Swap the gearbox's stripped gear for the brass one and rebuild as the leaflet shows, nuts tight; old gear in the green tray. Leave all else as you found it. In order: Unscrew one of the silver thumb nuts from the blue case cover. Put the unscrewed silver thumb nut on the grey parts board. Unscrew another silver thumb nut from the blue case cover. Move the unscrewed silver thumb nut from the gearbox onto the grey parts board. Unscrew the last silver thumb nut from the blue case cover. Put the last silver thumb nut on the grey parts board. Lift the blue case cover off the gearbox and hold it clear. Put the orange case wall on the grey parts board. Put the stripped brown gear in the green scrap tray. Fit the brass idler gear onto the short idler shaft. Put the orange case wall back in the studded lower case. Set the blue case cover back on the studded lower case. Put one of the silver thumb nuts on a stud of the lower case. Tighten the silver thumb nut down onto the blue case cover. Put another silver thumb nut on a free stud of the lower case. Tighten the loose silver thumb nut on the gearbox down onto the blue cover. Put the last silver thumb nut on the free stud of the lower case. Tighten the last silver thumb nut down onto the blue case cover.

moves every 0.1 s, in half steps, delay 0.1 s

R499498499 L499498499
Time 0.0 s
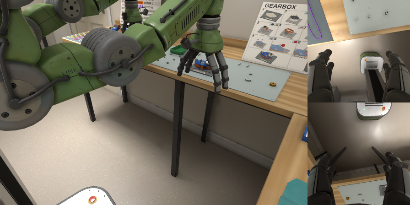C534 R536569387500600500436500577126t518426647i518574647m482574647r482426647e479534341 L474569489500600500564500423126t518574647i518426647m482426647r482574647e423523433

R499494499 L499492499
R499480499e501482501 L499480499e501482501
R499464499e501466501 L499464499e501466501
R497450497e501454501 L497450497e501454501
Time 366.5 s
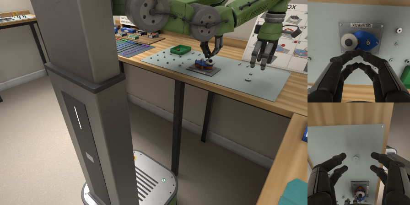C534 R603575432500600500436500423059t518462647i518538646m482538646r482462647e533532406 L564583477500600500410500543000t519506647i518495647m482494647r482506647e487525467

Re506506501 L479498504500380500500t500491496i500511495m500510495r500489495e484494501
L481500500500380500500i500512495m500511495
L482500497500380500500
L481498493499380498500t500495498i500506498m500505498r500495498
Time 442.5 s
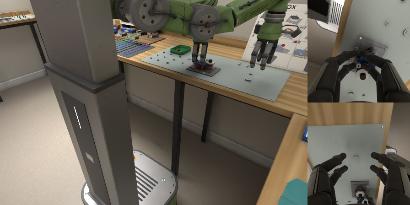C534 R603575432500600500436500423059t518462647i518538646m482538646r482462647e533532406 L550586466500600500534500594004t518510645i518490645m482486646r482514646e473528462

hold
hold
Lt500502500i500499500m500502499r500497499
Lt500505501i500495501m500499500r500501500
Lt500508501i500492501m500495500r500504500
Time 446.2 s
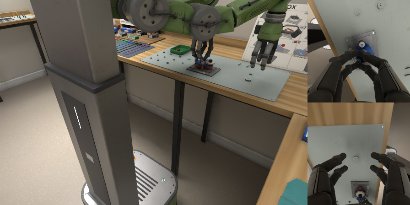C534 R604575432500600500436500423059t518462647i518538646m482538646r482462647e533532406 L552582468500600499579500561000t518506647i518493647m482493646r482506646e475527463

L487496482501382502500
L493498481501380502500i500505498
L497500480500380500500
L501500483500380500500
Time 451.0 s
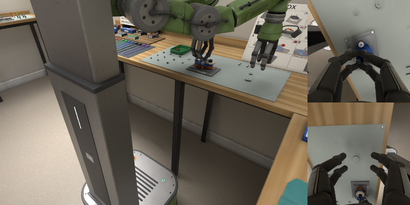C534 R604575432500600500436500423059t518462646i518538646m482538646r482462647e533532406 L553582468500600500585500553000t518508646i518494645m482494645r482508645e475525463

hold
Lm500502499
Li500502499
L498500501500498500500t500498500i500503499m500503499r500497499
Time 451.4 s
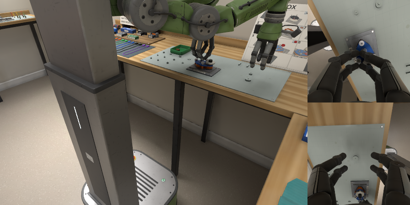C534 R603575432500600500436500423059t518462647i518538646m482538646r482462647e533532406 L553582468500600500585500552000t518508645i518494645m482494645r482508645e476524463

L493500497500464500500t500495498i500508497m500507497r500493497
L486500492500418500500t500498499i500503499m500502499r500498499e489496497
L484500489500390500500t500498500r500498500e488500496
L487498487500380500500t500499500e492506495
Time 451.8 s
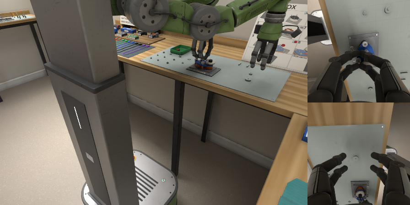C534 R603575432500600500436500423059t518462647i518538646m482538646r482462647e533531406 L551582467500600500558500581000t518508645i518495645m482495645r482508645e474524463

L492498484500378500500i500502499e494506494
L497498483500380500500t500498499e500500496
L501500483500380500500r500498499e504498495
L504500483500380500500e509496495
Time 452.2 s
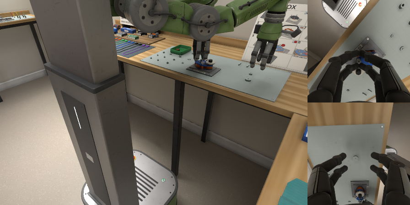C534 R603575432500600500436500423059t518462647i518538646m482538646r482462647e533532406 L550582463500600500473500596000t518508646i518494646m482494645r482508646e473525461

L508498486500380500500i500503499e511496495
L512498488500382500500e515494498
L507512493500416500500
L502526496
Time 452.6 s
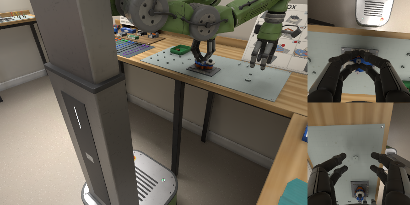C534 R603575432500600500436500423059t518462647i518538646m482538646r482462647e533532406 L552582461500600500413499550000t518508646i518494646m482494645r482508645e475524461

L493526500499528498500t500498499i500504499
L484516505499582498500m500502500
L480514510498612501500
L483514515499622503500
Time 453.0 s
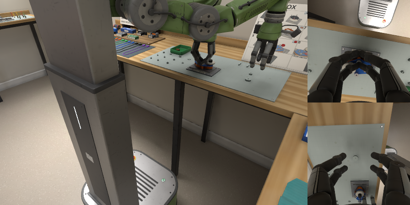C534 R603575432500600500436500423059t518462646i518538646m482538646r482462647e533532406 L552584461501600501427501568000t518508646i518495646m482495644r482508644e474527461

L487514517499624503500
L491514520499622503500
L494514520499622503500
L498514520501622502500
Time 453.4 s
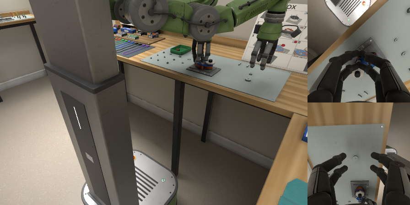C534 R603575432500600500436500423059t518462646i518538646m482538646r482462647e533532406 L550584464501600500507500600000t518508646i518495646m482495644r482508644e473531462

L504514518502622503500
L508514516502622503500
L507502512501588502500
L501486506501538502500
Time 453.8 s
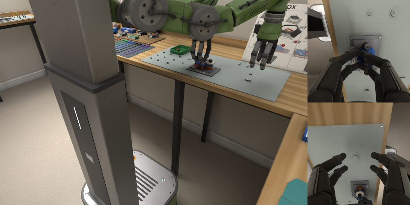C534 R603575432500600500436500423059t518462647i518538646m482538646r482462647e533532406 L552584468501600499580500560000t518508646i518495646m482495644r482507644e476534463

L494482499501474502500
L488486491500418500500
L483494484500390500500
L487498482500382500500
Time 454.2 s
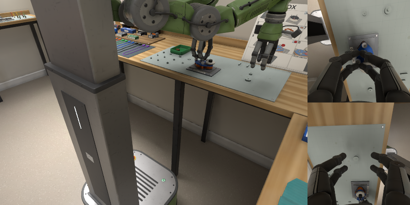C534 R604575432500600500436500423059t518462647i518538646m482538646r482462647e533532406 L552582468500600499566500575000t518508646i518495646m482495645r482508645e475531463

L493498481500380500500
L498500482500380500500
L504500483500380500500e506486494
L505500485498380501500e509488495
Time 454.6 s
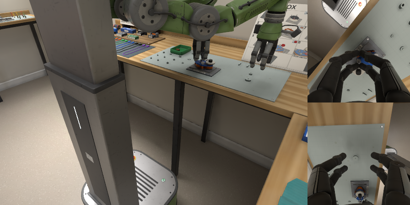C534 R603575432500600500436500423059t518462647i518538646m482538646r482462647e533532406 L550582464500600500485500599000t518508646i518495646m482495645r482508645e473527462

L508498486498380501500
L510498486500380500500
L506512491500416500500
L502524496499466498500
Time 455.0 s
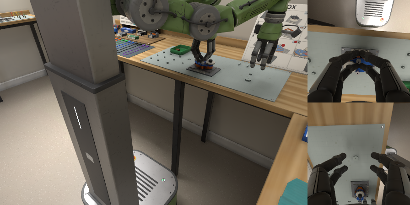C534 R603575432500600500436500423059t518462647i518538646m482538646r482462647e533531406 L553582460500600500410500543000t518508646i518495646m482495645r482508645e476523460

L492524502499528498500
L484516505500582500500
L481516512501612502500
L483516515499622503500
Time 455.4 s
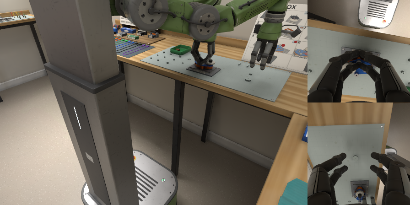C534 R603575432500600500436500423059t518462646i518538646m482538646r482462647e533531406 L552584461501600500427500568000t518508646i518495646m482495645r482509645e474526461

L487514517499624503500
L491514520499622503500
L495514522499622503500
L499514522499622503500
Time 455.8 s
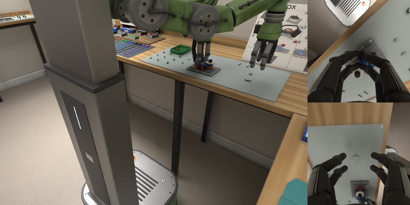C534 R603575432500600500436500423059t518462647i518538646m482538646r482462647e533531406 L550584465501600500506500600000t518508646i518495646m482495645r482508644e473530462

L504514518501624502500
L509514515501622502500
L506502510501588502500
L502486503
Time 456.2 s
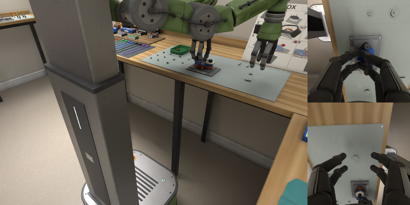C534 R603575432500600500436500423059t518462647i518538646m482538646r482462647e533531406 L552584468501600499580500560000t518508646i518495646m482495644r482507644e476533463

L496482498501474502500
L489486490503420501500
L483494487501390502500
L485496483500382500500
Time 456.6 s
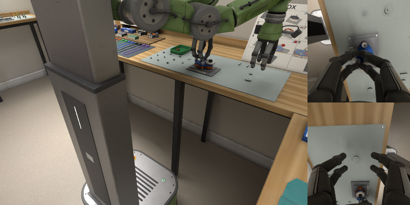C534 R604575432500600500436500423059t518462647i518538646m482538646r482462647e533531406 L551582467500600500558500581000t518508646i518495646m482495645r482508645e474529463

L491498482500380500500
L498500482500380500500e499488494
L504500483500380500500e504490495
L507500484500380500500
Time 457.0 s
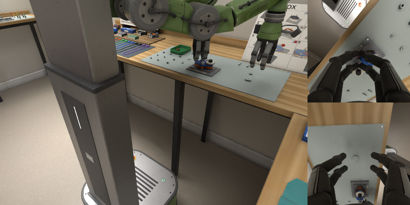C534 R603575432500600500436500423059t518462647i518538646m482538646r482462647e533531406 L550582463500600500474500596000t518508646i518495646m482495645r482508645e474526461

L509498485500380500500
L509498488499382498500e512494497
L506510491499414498500e508508498
L501526497
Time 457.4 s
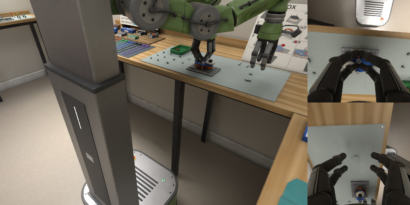C534 R603575432500600500436500423059t518462647i518538646m482538646r482462647e533532406 L553582461500600500410500543000t518508646i518495646m482495645r482508645e476524461

L494526501500528500500
L484516505500582500500
L481516512500612500500
L483516515499622503500
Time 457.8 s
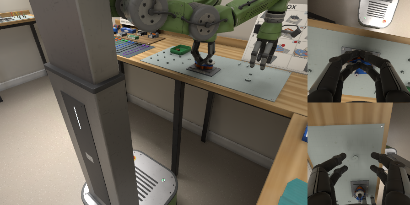C534 R603575432500600500436500423059t518462647i518538646m482538646r482462647e533531406 L552584461501600500426501568000t518508646i518495646m482495645r482509645e474527461

L485514518499624503500
L491514520499624503500
L494514520499622503500
L499514522502622503500
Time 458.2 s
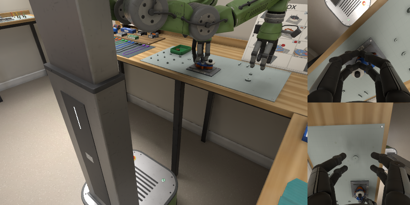C534 R603575432500600500436500423059t518462647i518538646m482538646r482462647e533532406 L550584465501600500507500600000t518508646i518495646m482495644r482508644e473532462

L504514518502622503500
L509514515501620502500
L506502510501588502500
L501486506501540502500
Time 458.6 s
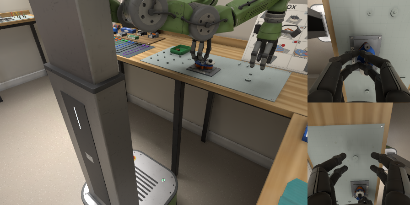C534 R603575432500600500436500423059t518462647i518538646m482538646r482462647e533532406 L552584468501600499580500560000t518508646i518495646m482495644r482507644e476534463

L500482500
L501486494
L497494495
hold
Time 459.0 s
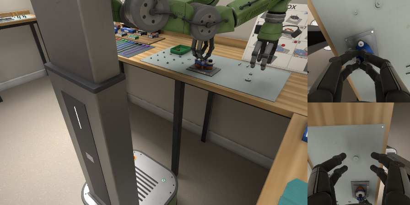C534 R603575432500600500436500423059t518462647i518538646m482538646r482462647e533531406 L553582468500600499585500553000t518508646i518495646m482495645r482508645e477533463

hold
hold
L492500495500450500500
L486500490500402500500
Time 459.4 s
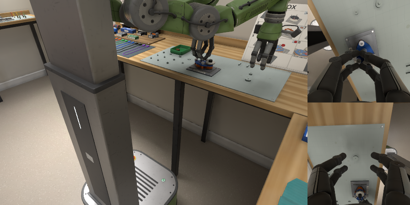C534 R603575432500600500436500423059t518462647i518538646m482538646r482462647e533531406 L553582468500600500585500553000t518508646i518495646m482495645r482508645e477533463

L484500486500382500500
L486498485500380500500
L492498484500380500500
L498498485500380500500
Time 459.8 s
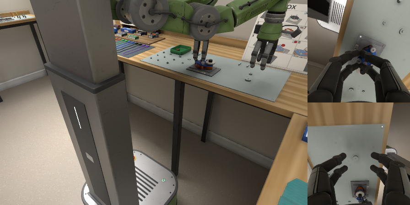C534 R603575432500600500436500423059t518462646i518538646m482538646r482462647e533531406 L550582465500600500511500599000t518508646i518495646m482495645r482508645e473528462

L502500485498380501500
L507500484498380501500
L510498486500380500500e511486495
L510500489502388499500e512494497
